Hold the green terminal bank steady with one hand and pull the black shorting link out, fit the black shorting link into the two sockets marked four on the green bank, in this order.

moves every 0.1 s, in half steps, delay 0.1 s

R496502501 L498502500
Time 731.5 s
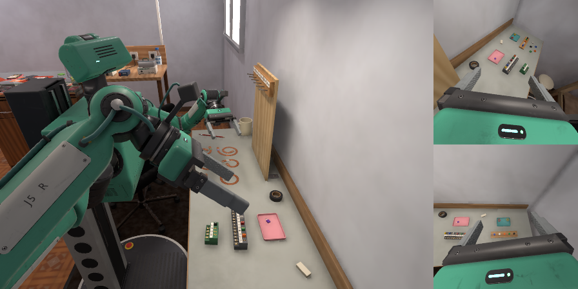C530 R511565327580560492510474404110e413581272 L514614470533549419410489457110e451651567

R496498501e508498500 L498498500
R498488500e506488501 L498488500e504484499
R498474499e506476499 L499474502e502470500
R496462501e506462499 L497462503e502458500
R496454501e516462498 L496454501e506452501
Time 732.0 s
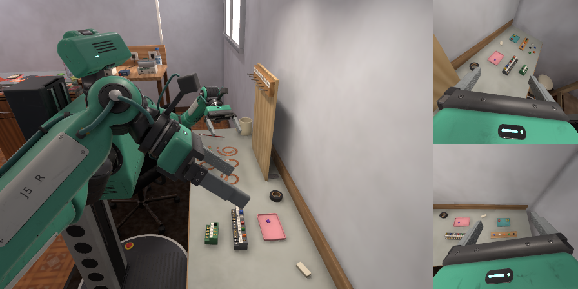C530 R511560327580560492510474404110e414576272 L514609470533549419410489457110e451646567

R496448501e528468497 L498448500e512448499
R498450500e524466498 L498450500e510450500
R498458500e512462499 L498456500e506454501
R496460499e508462500 L497458503e504456499
R494458499e504460499 L497458503e504456499
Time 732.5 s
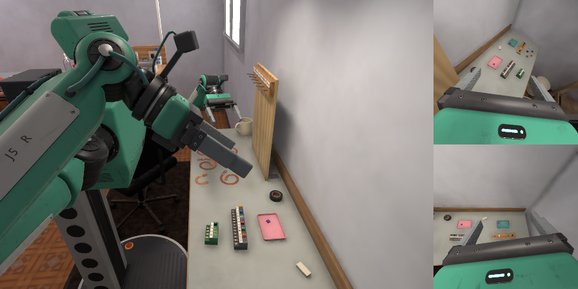C530 R511547327580560492510474404110e417566272 L514596470533550419410489457110e452633567

R496460499e504458499 L498460500e504456499
R498462499e502458500 L498462500e504456499
R498462500e502460500 L498462500e502458500
R496460501e508460500 L499458502e504456499
R496460501e506460501 L499458502e504456499
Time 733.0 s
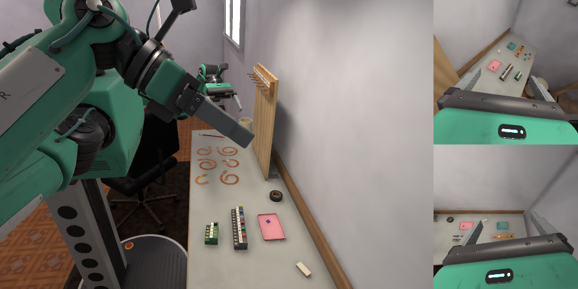C530 R511536327580560492510474404110e417554272 L514585470533549419410489457110e452622567

R496460501e504460499 L498460500e504456499
R496466499e494456499 L498466500e498458500
R496476499e482456500 L496476501e494466499
Re490476500
hold
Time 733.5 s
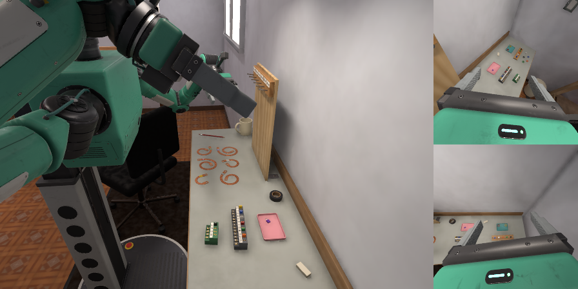C530 R511528327580560492510474404110e413543272 L514577470533549419410489457110e451613567

hold
hold
hold
R511510503501502498500 L495506495500502500497
R531524507503502497500 L493514487502504500491
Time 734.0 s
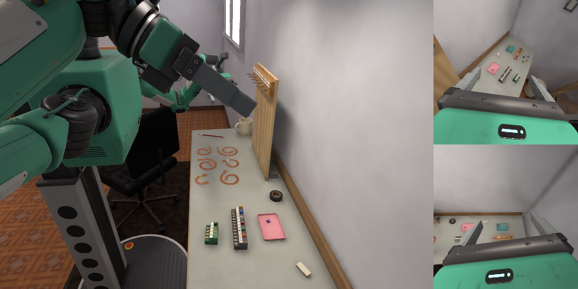C530 R512529327580559492509474404110e414544272 L513577470532550419410489457108e451614567

R557546513507502496500 L494528477504506499500
R574564517509504496496 L493536471506506499493
R575576521507504496500 L490540467506508499500
R570580524505504497500 L488540466506508499493
R562584528505504497500 L486540466506508499500
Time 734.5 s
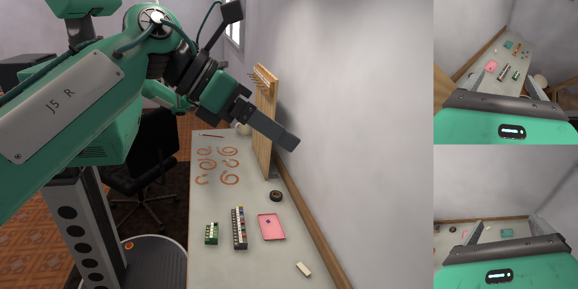C530 R530545331581558493506480402106e429552272 L512587462527553420408492463087e452617563

R557588531505502497497 L488540468506508499494
R551592533503502497500 L488540468506510501500
R544594537503502497500 L488540466506510501493
R536596538503502497500 L490540467506508499500
R528598540503502497497 L488540468506508499494
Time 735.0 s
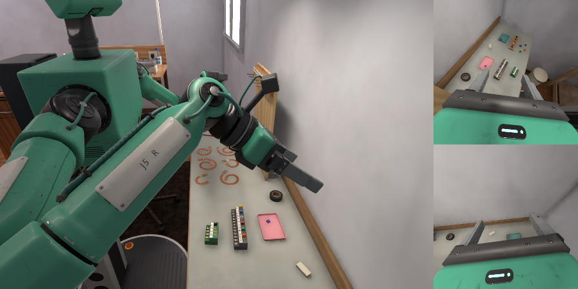C530 R544570340582556493504483401103e443567275 L509597453521558421405494470074e454621558

R521598544 L488540468506508499500
R515600546502502500500 L488542468506508499493
R508600548504502499500 L490542467504508501500
R502600549503500497497 L490542467504508501493
R492598549501500498500 L488540468506508499500
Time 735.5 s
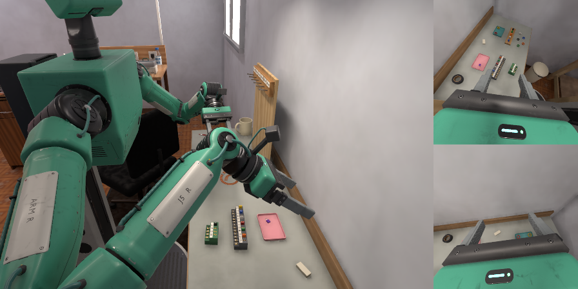C530 R549597352583555494502486401097e450585281 L507608443515562423403495477054e456626552

R483598549502502500500 L488540470506508499494
R476596553502502500500 L490542469506508499500
R472594552502502500497e500574535 L490542469506510499493
R463592552e494572534 L490542469506510499500
R455588552504500499500e486568534 L488540470506508499494
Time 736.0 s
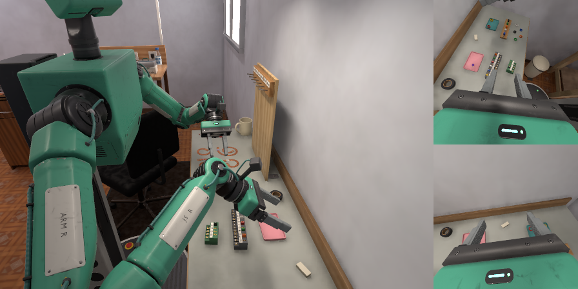C530 R543623366583555494501487401094e451603289 L505619435510566425401498485041e457629546

R447586554503500497500e481564533 L488542470506508499500
R441582554501502498500e478562536 L490542469506508501497
R437576553502502500500 L490542469506508501500
R430572552504502499497 L490542469506508499500
R424566550504502499497 L491544471506508499500
